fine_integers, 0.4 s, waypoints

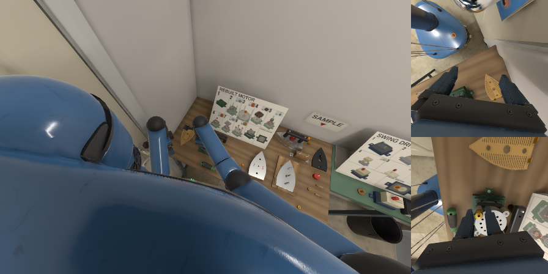R 413 201 103, 1 0 -100, 97 25 1, 27. L 299 351 157, 1 0 -100, 61 79 0, 94. Base. Camera 88 27 903, 41 19 -89, 42 -91 0
41341,20098,10336,19211,24800,65,2699,29859,35132,15672,10117,29673,-9,9376,0,0,0

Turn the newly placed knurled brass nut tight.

41379,20107,10371,5513,30914,22,2699,29799,35105,15648,9878,29762,2,9376,-10,5,-1
